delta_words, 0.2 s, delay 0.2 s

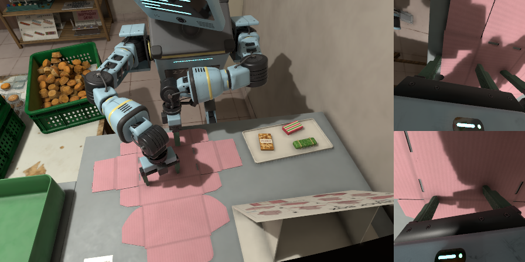R -143 793 463, 0 100 0, 90 0 43, 104. L -101 785 643, 3 98 -20, 18 -20 -96, 81. Base. Camera 808, -2 76 65, 100 2 0

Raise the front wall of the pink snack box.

R down 12 away 1 tipleft 2 open 1 L right 1 up 22 near 3 tipnear 17 tipright 3 close 1 B500500500
